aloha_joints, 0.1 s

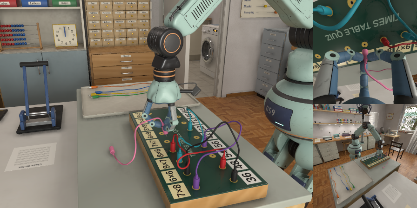R joints -11 44 83 -2 47 -32, 566 112 86, 1 0 -100, 71 70 0, 10, tips 0 -12 131, 12 8 133, -11 4 131. Torso joints 302. Base. Camera 768 777 436, -24 -90 -37, -96 26 0
[-0.194, 0.770, 1.441, -0.033, 0.825, -0.567, 0.07, 0.000, -0.012, 0.131, 0.012, 0.008, 0.133, -0.011, 0.004, 0.131, 0.302, 0.000, 0.000, 0.000]

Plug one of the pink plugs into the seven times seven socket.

[-0.193, 0.783, 1.442, -0.033, 0.810, -0.567, 0.00, 0.000, -0.011, 0.131, 0.007, 0.008, 0.131, -0.004, 0.001, 0.125, 0.302, 0.000, 0.000, 0.000]
